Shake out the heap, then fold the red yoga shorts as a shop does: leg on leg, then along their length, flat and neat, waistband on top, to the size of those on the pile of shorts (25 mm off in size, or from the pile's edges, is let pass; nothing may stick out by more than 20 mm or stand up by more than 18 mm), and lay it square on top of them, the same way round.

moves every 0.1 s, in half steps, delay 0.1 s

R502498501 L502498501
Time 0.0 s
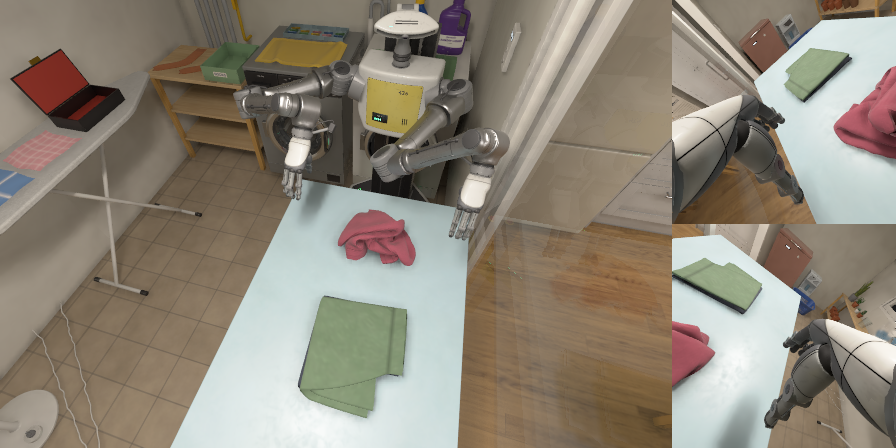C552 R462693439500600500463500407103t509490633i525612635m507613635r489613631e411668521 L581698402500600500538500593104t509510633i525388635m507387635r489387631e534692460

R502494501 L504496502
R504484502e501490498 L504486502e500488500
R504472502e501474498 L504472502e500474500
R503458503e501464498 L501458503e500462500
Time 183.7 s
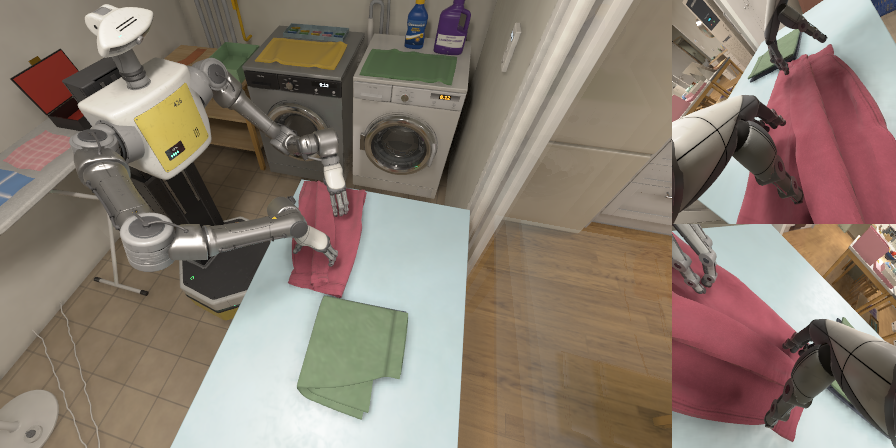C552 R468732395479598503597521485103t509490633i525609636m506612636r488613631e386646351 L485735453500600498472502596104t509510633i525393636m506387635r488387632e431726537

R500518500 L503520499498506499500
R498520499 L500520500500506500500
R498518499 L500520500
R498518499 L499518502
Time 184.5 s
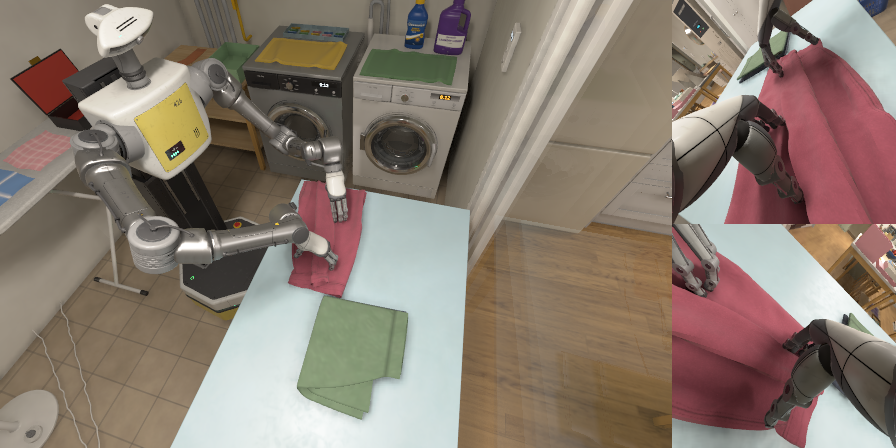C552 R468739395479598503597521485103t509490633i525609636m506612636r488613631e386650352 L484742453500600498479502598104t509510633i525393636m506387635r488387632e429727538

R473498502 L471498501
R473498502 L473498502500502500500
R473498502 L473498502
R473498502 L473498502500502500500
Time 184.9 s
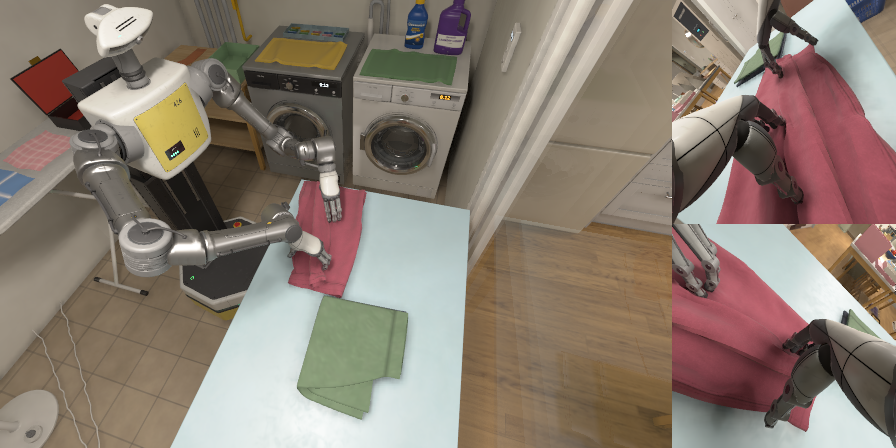C552 R462739396480598503597521485103t509490633i525609636m506612636r488613631e383649349 L479742453501600498480502598104t509510633i525393636m506387635r488387632e425729539

R472498504 L473500502500504500500
R471498503 L473500502
R471498501 L472498504
R473498502 L473498502500502500500
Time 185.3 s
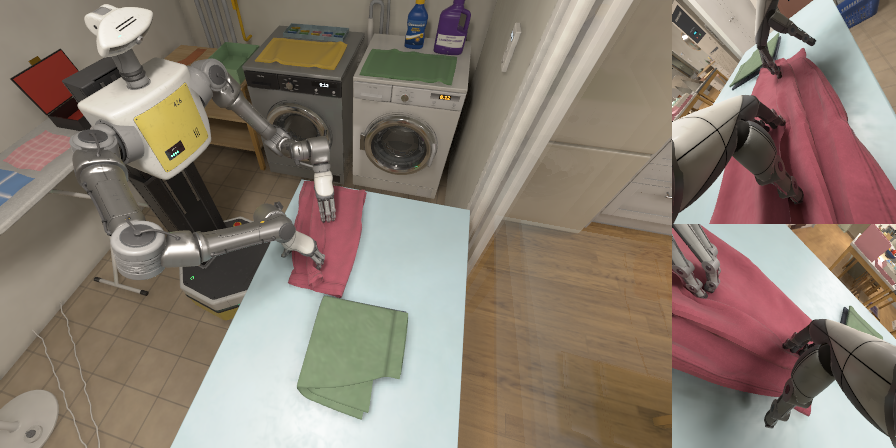C552 R457739396480598503597521485103t509490633i525609636m506612636r488613631e381648347 L473742453501600498482502598104t509510633i525392636m506387635r488387632e423731541

R480498502 L480498502
L488498502
R497500501
hold
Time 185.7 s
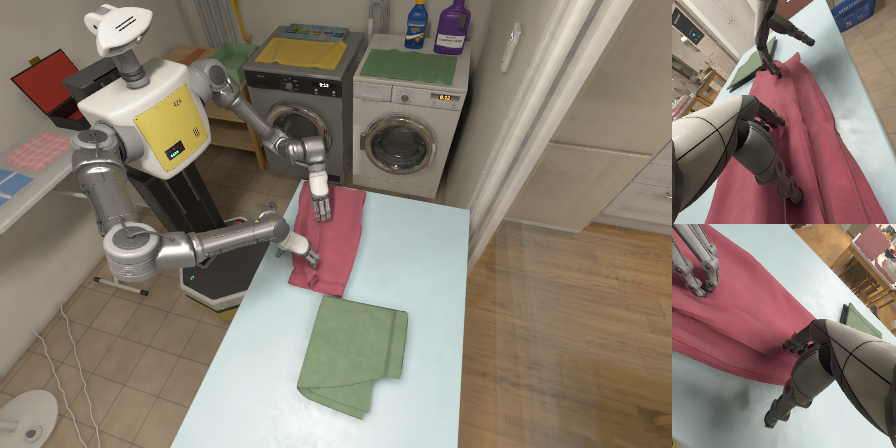C552 R453739396480598503597521485103t509490633i525609636m506612636r488613631e378648346 L469742453501600498483502598104t509510633i525392636m506387635r488387632e421732542

hold
hold
R493498501 L493498501
R486498503 L484498502500502500500
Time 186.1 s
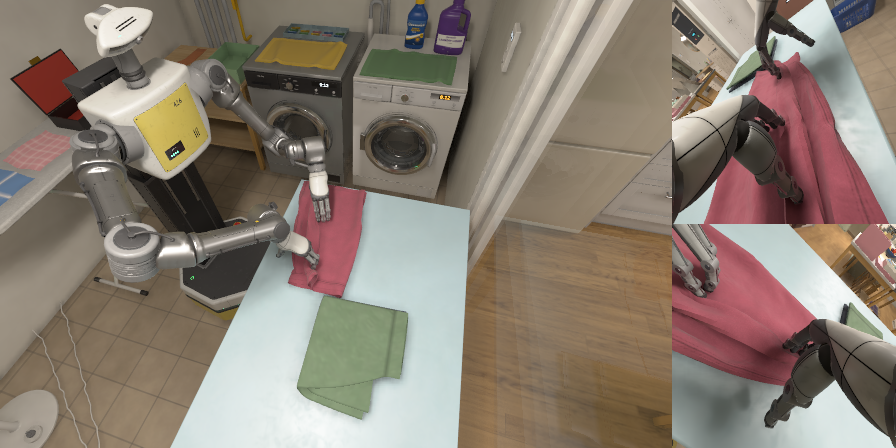C552 R453739396479598503597521485103t509490633i525609636m506612636r488613631e379648346 L469742453501600498483502598104t509510633i525393636m506387635r488387632e421732542

R480498502 L478500502
R477498503 L475498503500502500500
R478498502 L471498503500504500500
R478498502 L471500503
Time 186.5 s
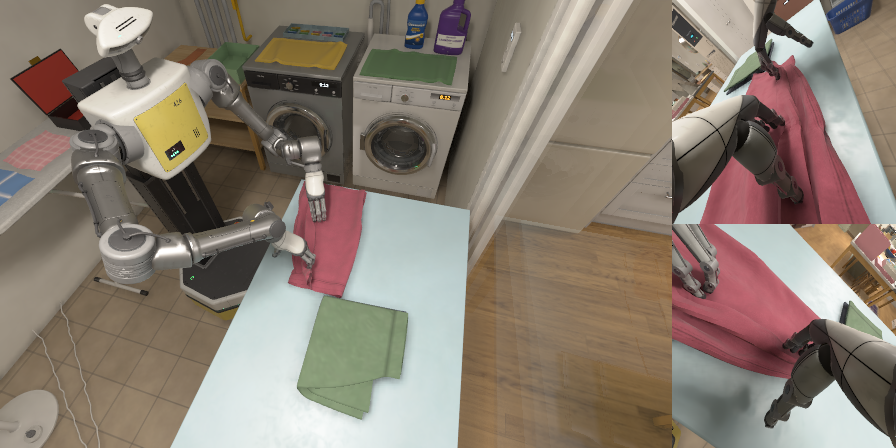C552 R449739397480598503597521485103t509490633i525609636m506612636r488613631e377647345 L465742454501600498484502599104t509510633i525393636m506387635r488387632e419732542

R478498502 L471500503
R475498503 L471498503499502502500e486508497
R475498503 L469498502499504502500e486508497
R477500503 L471498503
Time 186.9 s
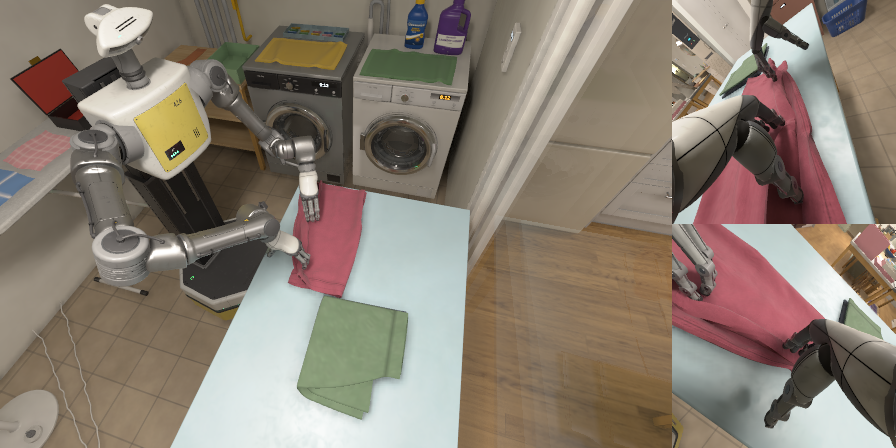C552 R444739397480598503597521485103t509490633i525609636m506612636r488613631e374647343 L459742454500600498486502599104t509510633i525393636m506387635r488387632e416734543

R478500502 L471498501500502500500
R477498503e493492495 L471498501500504500500
R477498503 L469498502
R477496503 L470498505500502500500
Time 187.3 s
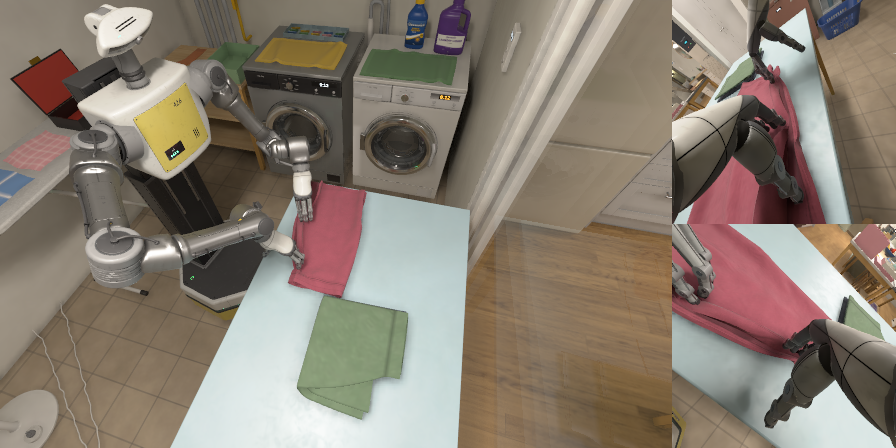C552 R440739397480598503597521485103t509490633i525609636m506612636r488613631e372646342 L453742454500600498488502599104t509510633i525393636m506387635r488387632e413735544

R478498502 L471498503500502500500
R478496502 L471494501500504500500
R477494503 L471494503
R474492505 L472490504500502500500
